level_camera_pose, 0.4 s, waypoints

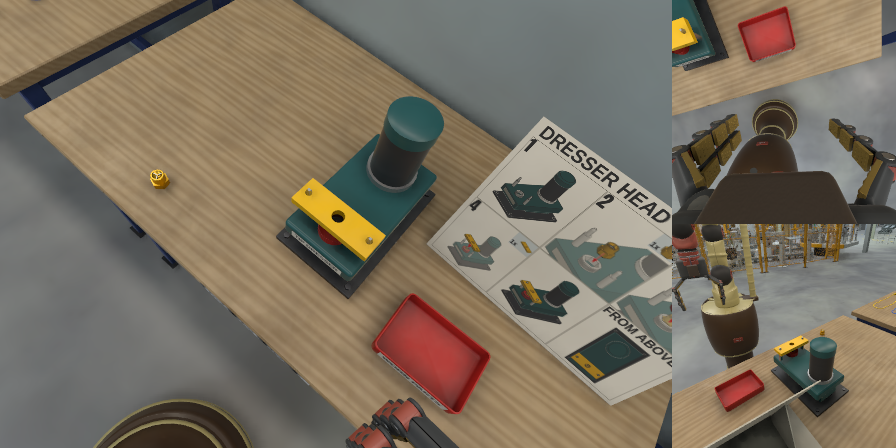R 117 338 -80, 0 100 0, 61 0 -79, 132. Camera 1514, 12 89 43, 99 -13 0
R529584230500600500561500421132

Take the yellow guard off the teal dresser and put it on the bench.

R529585234500600501556500417092
